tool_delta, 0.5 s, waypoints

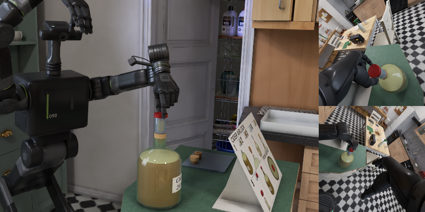R -279 27 1360, 0 100 0, 68 0 -73, 96, tips 15 -12 123, 21 106 124, 4 106 125, -13 107 122, -28 104 102. L 14 299 1272, 0 100 0, -28 0 96, 27, tips 15 -17 124, 15 -74 125, 7 -45 63, -10 -43 56, -22 -42 51. Base. Camera 627, 1 21 98, 100 -2 0

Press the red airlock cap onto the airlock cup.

R500500500500500500500 L500500510500500500485t502478495i503521494m500500501r500500501l501501501 B500500500
